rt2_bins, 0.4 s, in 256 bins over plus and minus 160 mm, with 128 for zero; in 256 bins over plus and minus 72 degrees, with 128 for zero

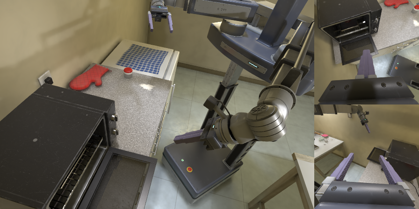R 470 -234 1374, 37 87 -31, 92 -38 2, 80. L 700 250 1272, 36 -57 -74, -86 -52 -1, 0. Camera 965 468 1722, -44 -57 -69, -85 52 11

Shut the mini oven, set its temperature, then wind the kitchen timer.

0 126 128 130 129 128 127 0 127 129 128 127 128 129 254
